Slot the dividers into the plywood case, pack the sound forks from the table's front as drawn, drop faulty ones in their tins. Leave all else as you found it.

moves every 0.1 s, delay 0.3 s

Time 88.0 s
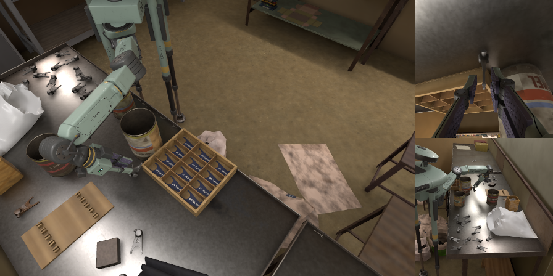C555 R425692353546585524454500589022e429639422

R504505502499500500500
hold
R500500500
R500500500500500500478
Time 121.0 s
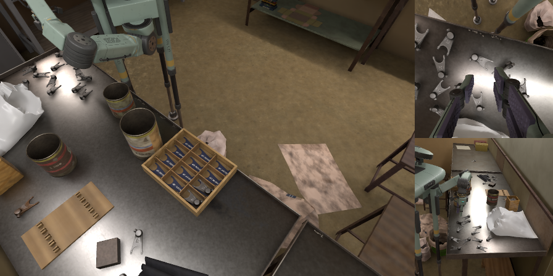C555 R329668500504600504588499452033e385630433

R500500500500500501500
hold
R500500499500499500500
R500506499500492500500
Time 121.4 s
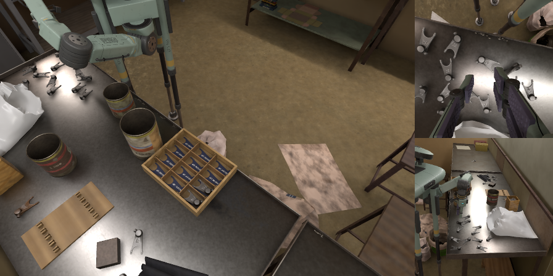C555 R326669503503600505587500451033e382631435

R501513500501484501500
R501522502502473501500e505511492
R501529502503464501500e505516490
R501533502504460501500e505521488
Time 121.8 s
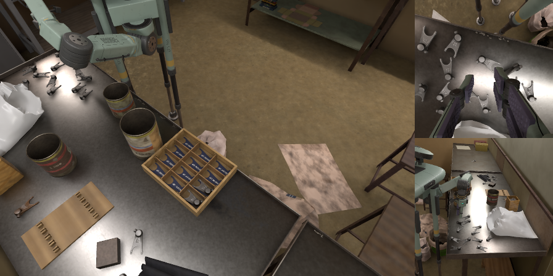C555 R326670503502600505589500455032e383630434

R502532502505459500500e507519489
R501528502505465500500e509509493
R501524501504470500500e511502495
R501514501502481500500
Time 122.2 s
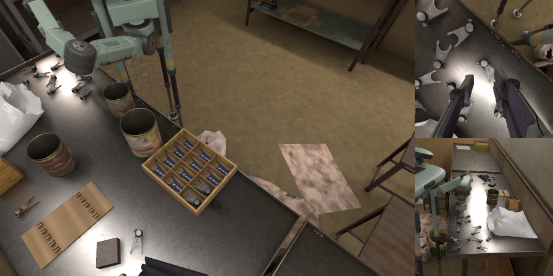C555 R326682504497600509600502503033e386636430

R501507500501490500500
R500503500501496500500
hold
hold
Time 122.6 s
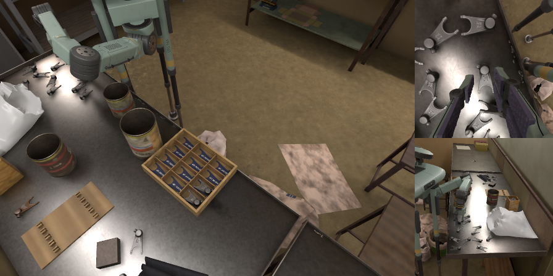C555 R327692504493599512589501545033e389638428

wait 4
R500500501
hold
hold
hold
R501505500
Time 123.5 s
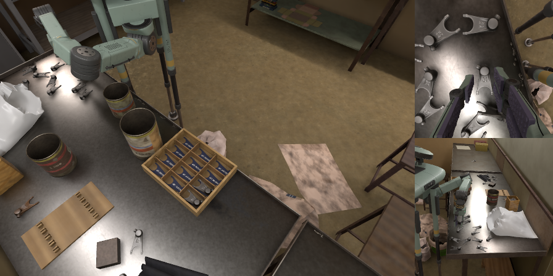C555 R327692505493599513588500548033e390639428

R501511500
R500515500500499500500
R500516500
R500515500
R500512500
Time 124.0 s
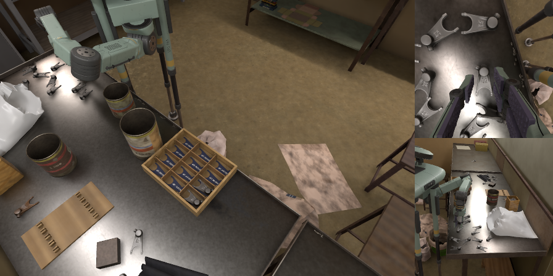C555 R327695505492599513588501548033e390639428

R501509500
R500505500
R500502500
hold
